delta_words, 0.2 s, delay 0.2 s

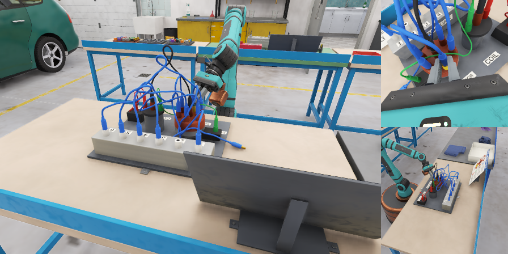R 15 359 825, -56 62 -55, -70 0 71, 15. Base. Camera 485, 0 50 87, 100 0 0

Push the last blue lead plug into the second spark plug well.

R right 1 up 3 away 1 open 15 B500500500
